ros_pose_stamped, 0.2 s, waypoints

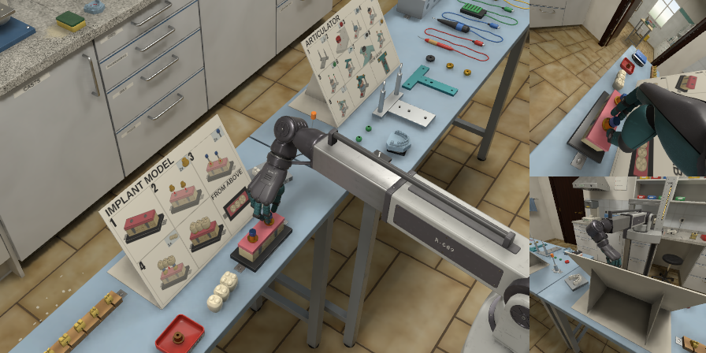R 706 -29 975, 2 -1 -100, 6 100 -1, 24, tips 15 28 122, 24 66 123, 6 67 122, -9 31 78, -18 32 70. Base. Camera 118 890 2227, 38 -59 -71, -84 -54 -1
pose: {position: {x: 0.7058, y: -0.0293, z: 0.9751}, orientation: {x: 0.028, y: 1.000, z: -0.005, w: 0.008}}
gripper: {position: 0.0235}
thumb: {thumb_x: 0.0145, thumb_y: 0.0281, thumb_z: 0.1218}
index: {index_x: 0.0236, index_y: 0.0662, index_z: 0.1231}
middle: {middle_x: 0.0064, middle_y: 0.0671, middle_z: 0.1225}
ring: {ring_x: -0.0086, ring_y: 0.0312, ring_z: 0.0782}
little: {little_x: -0.0181, little_y: 0.0321, little_z: 0.0699}
base: {forward: 0.0000, left: 0.0000, turn_left: 0.000}

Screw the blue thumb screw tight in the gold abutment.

pose: {position: {x: 0.7067, y: -0.0292, z: 0.9760}, orientation: {x: -0.210, y: 0.978, z: -0.002, w: 0.003}}
gripper: {position: 0.0236}
thumb: {thumb_x: 0.0139, thumb_y: 0.0278, thumb_z: 0.1218}
index: {index_x: 0.0236, index_y: 0.0663, index_z: 0.1231}
ring: {ring_x: -0.0086, ring_y: 0.0310, ring_z: 0.0777}
little: {little_x: -0.0179, little_y: 0.0324, little_z: 0.0705}
base: {forward: -0.0001, left: 0.0000, turn_left: 0.000}
